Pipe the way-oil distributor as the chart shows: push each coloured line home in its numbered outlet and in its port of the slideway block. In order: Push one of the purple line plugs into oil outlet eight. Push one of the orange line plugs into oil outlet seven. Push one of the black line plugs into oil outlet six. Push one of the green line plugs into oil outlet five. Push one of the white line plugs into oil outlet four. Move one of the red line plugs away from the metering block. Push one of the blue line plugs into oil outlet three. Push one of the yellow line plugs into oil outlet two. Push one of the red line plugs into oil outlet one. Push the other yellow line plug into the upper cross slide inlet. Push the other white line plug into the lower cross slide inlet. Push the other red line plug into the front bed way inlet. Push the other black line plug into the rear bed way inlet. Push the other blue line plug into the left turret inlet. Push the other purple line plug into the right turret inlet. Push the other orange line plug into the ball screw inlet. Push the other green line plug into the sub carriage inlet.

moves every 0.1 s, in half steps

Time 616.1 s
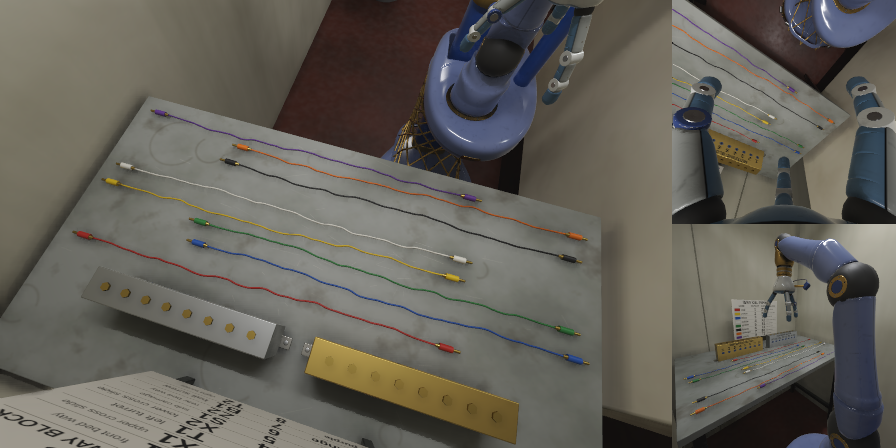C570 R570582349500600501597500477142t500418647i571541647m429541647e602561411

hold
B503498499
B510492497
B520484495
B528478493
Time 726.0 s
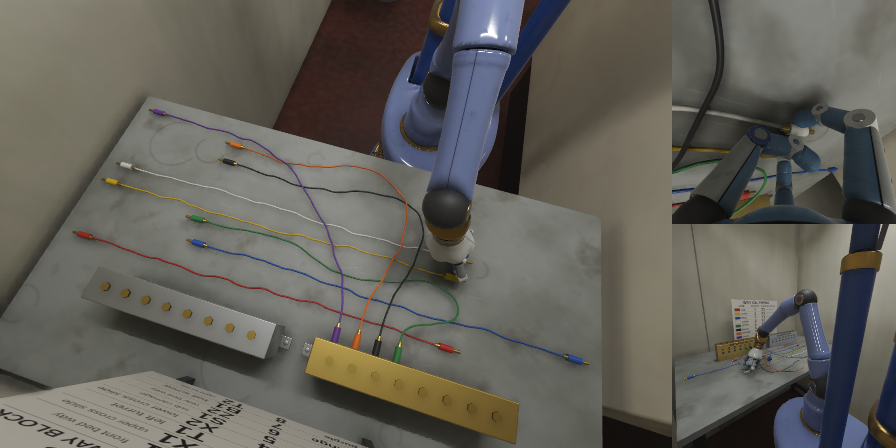C570 R568669293536593490589462475030t500528599i518510632m483510632e555567366

R500496500
hold
Rt500500501
Rt500500502
Rt500500502
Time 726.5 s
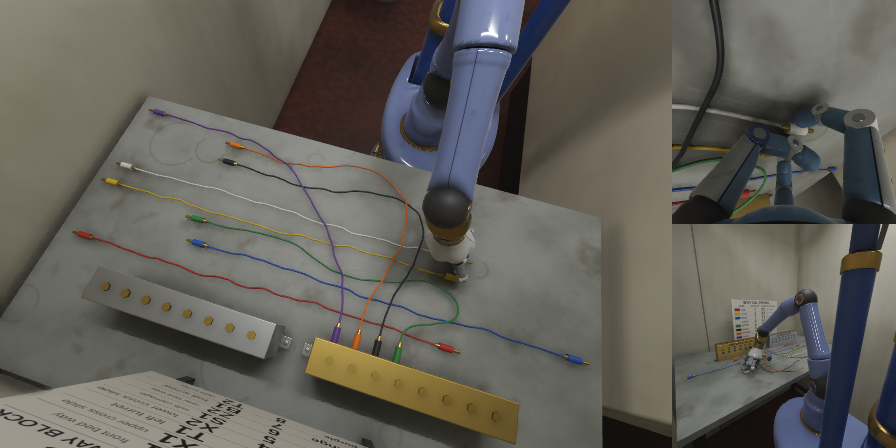C570 R568669293536593490589462475030t500528600i518510632m483510632e555566367

Ri495497502m505497502
Rt500500499
Rt500499497i492495495m509495495
Ri490494493m510494493
Rt500500499
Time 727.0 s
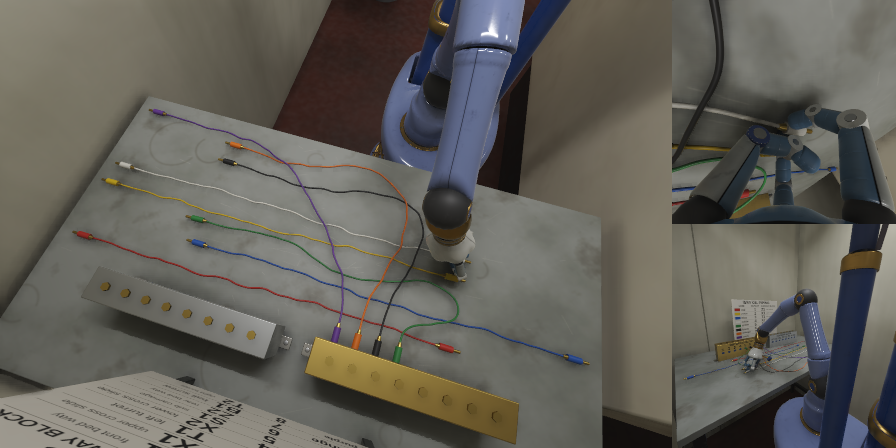C570 R568669293536593490589462475020t500527599i513505631m488505631e555566367

Ri492498496m507498496
hold
Rt500500501m507500497
Rt500500502
Rt500500503
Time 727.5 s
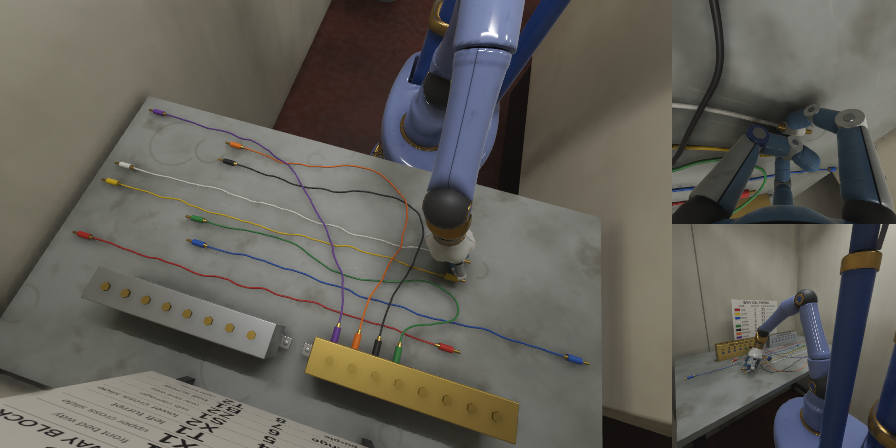C570 R568669293536593490589462475020t500528600i513505631m488504631e555566367

hold
hold
R500480500
R499460497500502500500
R499440487500506500500
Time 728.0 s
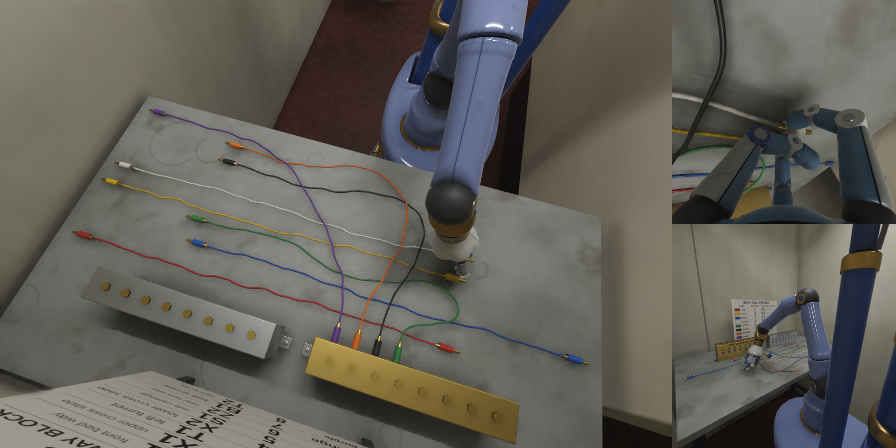C570 R568665293536593490589462475020t500528602i513505631m488504632e556566369

R498432469499510502500
R495446430497512501500
R490468396497516501500
R486488379497518501500
R485498381497522503500
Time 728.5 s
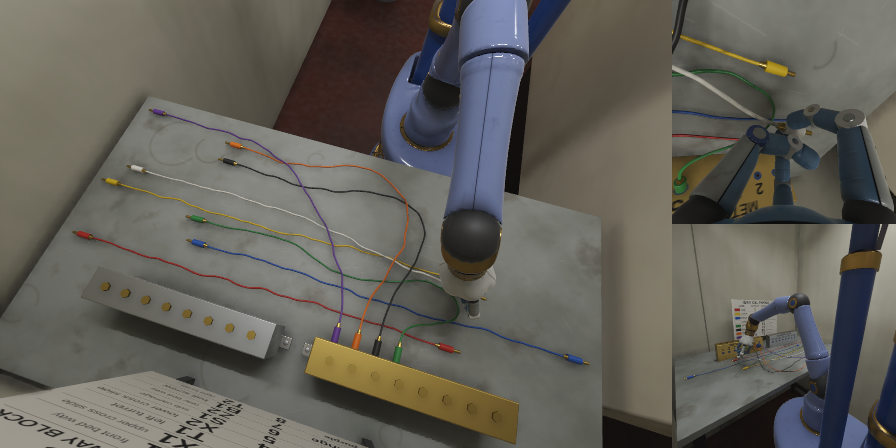C570 R565653269532593484585464462020t500528602i512505631m488504632e555570359

R482504410493536506500
R481506442491550507500
R483502467490556509500
R483504478492558510500
R483504484493558512500
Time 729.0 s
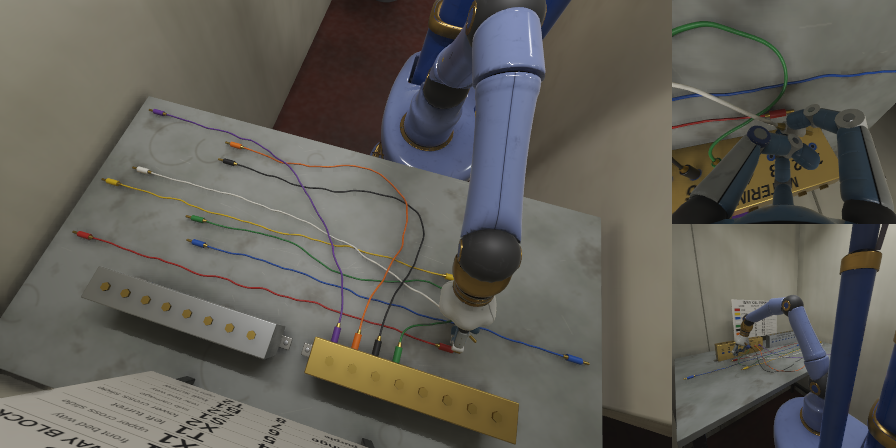C570 R560654255513593467562466429020t500528602i512505631m488504632e559572353

R481504488495558513500
R481502488495558511500
R482504490497556512500
R482506492499558513500
R480506491499558513500
